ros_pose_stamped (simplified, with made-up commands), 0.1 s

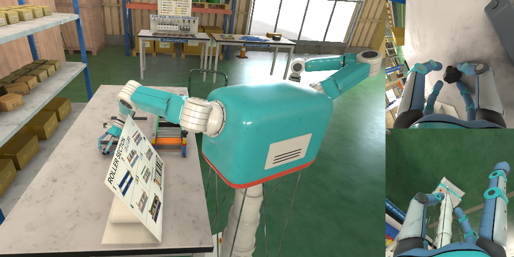R 274 -423 1067, 1 1 -100, -99 12 -1, 32, tips 0 -23 123, 92 0 112, 0 23 123, -94 0 111. L 480 519 875, -34 62 -71, 87 -9 -49, 42, tips 0 28 122, 28 0 123, 0 -28 123, -28 0 123. Base. Camera -580 625 1586, 76 -42 -49, -45 -89 6
right_pose: {position: {x: 0.2735, y: -0.4226, z: 1.0670}, orientation: {x: -0.664, y: 0.748, z: 0.000, w: 0.005}}
right_gripper: {position: 0.0318}
right_thumb: {thumb_x: 0.0000, thumb_y: -0.0225, thumb_z: 0.1232}
right_index: {index_x: 0.0922, index_y: 0.0000, index_z: 0.1120}
right_middle: {middle_x: 0.0000, middle_y: 0.0227, middle_z: 0.1230}
right_ring: {ring_x: -0.0938, ring_y: 0.0000, ring_z: 0.1107}
left_pose: {position: {x: 0.4802, y: 0.5187, z: 0.8745}, orientation: {x: -0.736, y: -0.560, z: -0.056, w: 0.377}}
left_gripper: {position: 0.0424}
left_thumb: {thumb_x: 0.0000, thumb_y: 0.0276, thumb_z: 0.1224}
left_index: {index_x: 0.0277, index_y: 0.0000, index_z: 0.1228}
left_middle: {middle_x: 0.0000, middle_y: -0.0282, middle_z: 0.1230}
left_ring: {ring_x: -0.0277, ring_y: 0.0000, ring_z: 0.1226}
base: {forward: 0.0000, left: 0.0000, turn_left: 0.000}

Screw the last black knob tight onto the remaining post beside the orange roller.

right_pose: {position: {x: 0.2736, y: -0.4223, z: 1.0672}, orientation: {x: -0.664, y: 0.748, z: 0.000, w: 0.005}}
right_gripper: {position: 0.0323}
right_index: {index_x: 0.0961, index_y: 0.0000, index_z: 0.1081}
right_middle: {middle_x: 0.0000, middle_y: 0.0233, middle_z: 0.1226}
right_ring: {ring_x: -0.0969, ring_y: 0.0000, ring_z: 0.1076}
left_pose: {position: {x: 0.4795, y: 0.5191, z: 0.8719}, orientation: {x: -0.736, y: -0.559, z: -0.055, w: 0.378}}
left_gripper: {position: 0.0176}
left_thumb: {thumb_x: 0.0000, thumb_y: 0.0173, thumb_z: 0.1192}
left_index: {index_x: 0.0114, index_y: 0.0000, index_z: 0.1167}
left_middle: {middle_x: 0.0000, middle_y: -0.0113, middle_z: 0.1168}
left_ring: {ring_x: -0.0119, ring_y: 0.0000, ring_z: 0.1170}
